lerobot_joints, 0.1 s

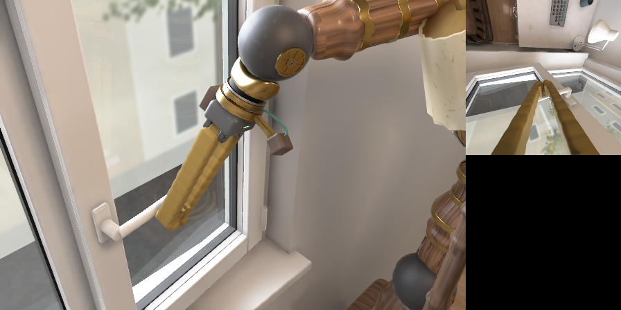R joints -68 -13 108 -8 58 61, 272 536 1346, 28 38 -88, -23 92 32, 0. Camera -187 832 1865, 59 -54 -60, -68 -73 0
{"j1.pos": -68.4, "j2.pos": -12.6, "j3.pos": 107.8, "j4.pos": -7.9, "j5.pos": 57.8, "j6.pos": 60.7, "grip.pos": 0}

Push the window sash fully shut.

{"j1.pos": -68.0, "j2.pos": -12.8, "j3.pos": 108.8, "j4.pos": -10.4, "j5.pos": 54.5, "j6.pos": 63.5, "grip.pos": 0}
